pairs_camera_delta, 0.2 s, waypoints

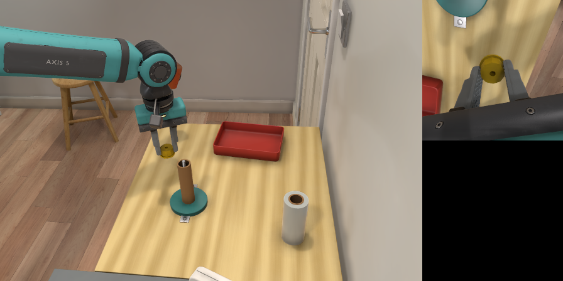R -110 17 963, 6 80 60, -96 20 -18, 31. Camera 669, -6 -80 -59

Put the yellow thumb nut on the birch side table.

position x=-2 y=+15 z=+21 rotation rx=+0.6 ry=+9.2 rz=+6.9 grip=-11
